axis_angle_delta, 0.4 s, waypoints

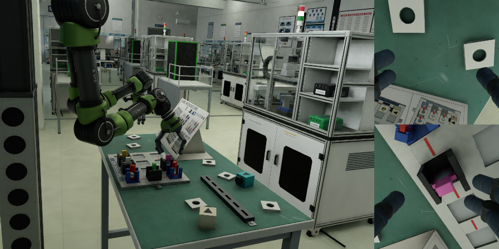R 457 -5 89, 2 -1 -100, -91 42 -2, 66, tips 0 -43 146, 12 45 147, -12 37 147. L 406 412 129, 0 0 -100, -17 98 0, 85, tips 0 51 146, 12 -51 146, -12 -51 147. Base. Camera 16 -1213 530, 38 89 -24, 93 -37 7

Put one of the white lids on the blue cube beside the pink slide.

right position: 9.2 -14.7 1.2; rotation: 0.07 1.00 0.02 0.7; gripper: 8.4; thumb: 0.0 -0.8 -0.1; index: 0.0 0.5 0.0; middle: 0.0 1.4 -0.1
left position: 0.0 0.0 0.0; gripper: 8.5; thumb: 0.0 0.0 0.0; index: 0.0 0.1 0.1; middle: 0.0 0.1 0.0
base: 0.0 0.0 0.0
